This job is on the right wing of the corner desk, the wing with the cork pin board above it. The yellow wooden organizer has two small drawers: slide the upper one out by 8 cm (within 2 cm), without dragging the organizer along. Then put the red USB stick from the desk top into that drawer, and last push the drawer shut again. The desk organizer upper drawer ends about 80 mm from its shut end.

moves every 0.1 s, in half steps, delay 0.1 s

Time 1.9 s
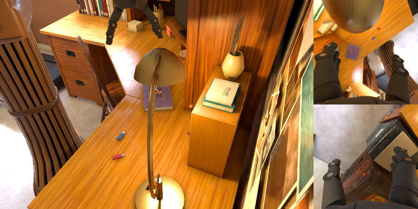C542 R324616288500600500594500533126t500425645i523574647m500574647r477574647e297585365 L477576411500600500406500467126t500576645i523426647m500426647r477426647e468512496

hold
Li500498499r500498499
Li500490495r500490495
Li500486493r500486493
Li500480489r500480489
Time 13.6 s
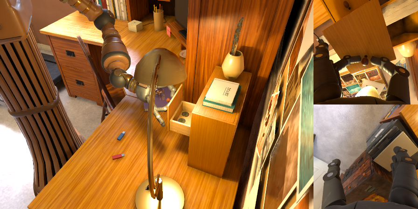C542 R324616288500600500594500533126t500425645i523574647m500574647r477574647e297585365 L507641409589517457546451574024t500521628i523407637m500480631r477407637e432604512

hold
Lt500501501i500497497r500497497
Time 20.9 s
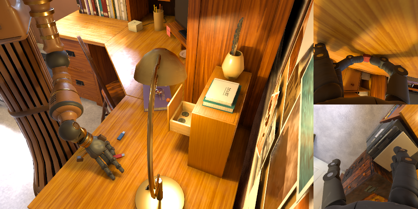C542 R323616288500600500594500533126t500425645i523574647m500574647r477574647e297585365 L445703393558581505473513596013t500518629i523405636m500488631r477409639e385627466

L501488502i500507505r500502501
L502474503
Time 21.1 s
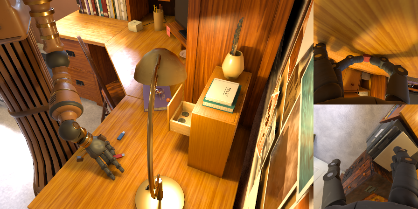C542 R323616288500600500594500533126t500425645i523574647m500574647r477574647e297585365 L445703393558581505473513596012t500518629i523406636m500488631r477412640e385627466

L515460510503500505500i500506504m500506497r500504502
L534448522504502511500t500497499i500502501m500504498r500503501
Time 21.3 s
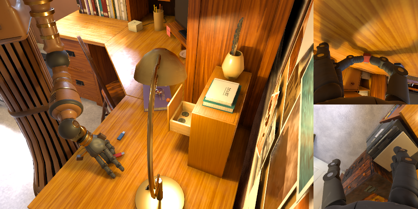C542 R324616288500600500594500533126t500425645i523574647m500574647r477574647e297585365 L445701393558581505473513596012t500518629i523411640m500488631r477412641e385627467

L554440533505506516500i500498499m500503498r500501500
L566438540505512520500i500497498m500504498r500501500
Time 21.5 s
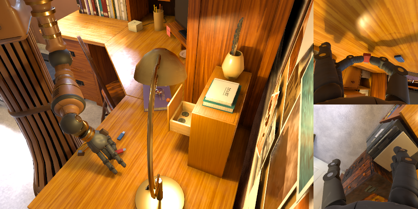C542 R323616288500600500594500533126t500425645i523574647m500574647r477574647e297585365 L448695395555584506474510596012t500518629i523413641m500488631r477415642e389627470

L567438546507516524500t500496498i500498499m500505497
L564436548508520525500i500499499m500506497r500502501
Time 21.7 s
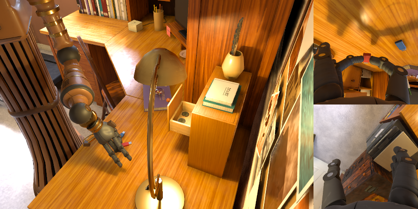C542 R323616288500600500594500533126t500425645i523574647m500574647r477574647e297585365 L455688399549587505477507597012t500517629i523411640m500488631r477415642e398626476

L556434551510524524500i500501500m500507496r500504502
L549432550512526523500t500495498i500501500m500508496r500505502
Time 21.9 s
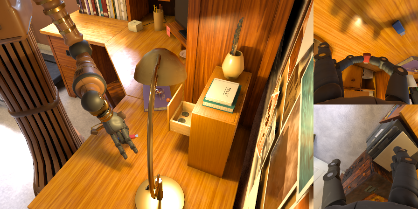C542 R324616288500600500594500533126t500425645i523574647m500574647r477574647e297585365 L462682405541591505484502599012t500517629i523410639m500488631r477416642e410623483

L544432551514526524500t500495497m500508495r500504502
L542432552516526523500r500503502
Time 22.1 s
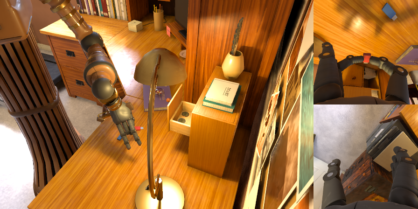C542 R324616288500600500594500533126t500425645i523574647m500574647r477574647e297585365 L467674410533594505494497600012t500517629i523415642m500488631r477419643e423617489

L541432553516524523500t500494497i500496497m500509495
L540428555518522522500
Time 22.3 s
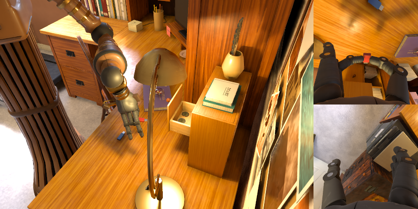C542 R324616288500600500594500533126t500425645i523574647m500574647r477574647e297585365 L471669414528596506502493600012t500517629i523416643m500488631r477420644e435609494

L541424553519520521500
L541422550519518521500
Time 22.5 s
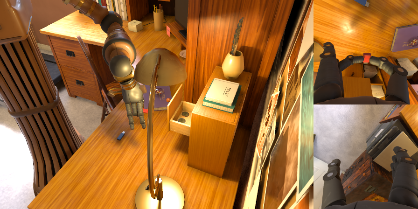C542 R324616288500600500594500533126t500425645i523574647m500574647r477574647e297585365 L476659422519597512515486598012t500517629i523416643m500488631r477421645e446598498

L545418545517514520500
L550416538513510518500
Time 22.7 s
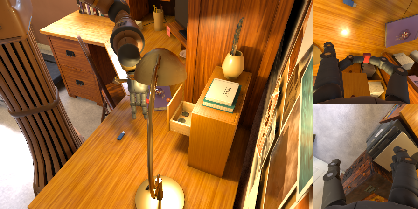C542 R324616288500600500594500533126t500425645i523574647m500574647r477574647e297585365 L480651427513598518523480595012t500517629i523416643m500488631r477422645e455587501

L556416527510506517500
L560418518506504515500
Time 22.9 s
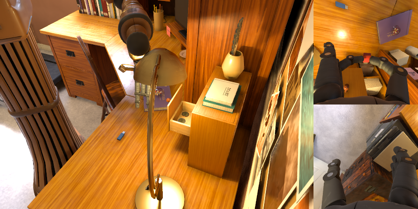C542 R324616288500600500594500533126t500425645i523574647m500574647r477574647e297585365 L485642431507597522529477593012t500517629i523416643m500488631r477422645e462573501

L565422508498504513500
L571428497491504512500m500508496r500501500
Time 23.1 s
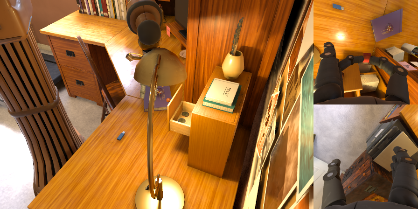C542 R324616288500600500594500533126t500425645i523574647m500574647r477574647e297585365 L491633433502597524532476592012t500517629i523416643m500488631r477422645e466563500

L578440486483506510500t500495497m500506497
L583456479475508508500t500496498i500493496m500504498r500497498
